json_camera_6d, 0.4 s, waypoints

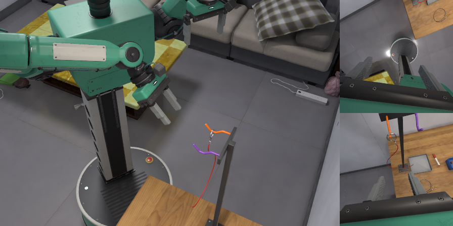R 4 1 1032, 57 75 34, -48 64 -60, 55. L 106 -243 1107, 0 68 73, -87 35 -34, 110. Camera 1279, 0 -68 -73
{"right": {"position": [0.004, 0.001, 1.032], "rotation": [0.668, -0.175, -0.723, -0.480, 0.642, -0.599], "gripper": 0.055}, "left": {"position": [0.106, -0.243, 1.107], "rotation": [0.488, 0.640, -0.593, -0.873, 0.355, -0.336], "gripper": 0.110}}

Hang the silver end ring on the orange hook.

{"done": true}
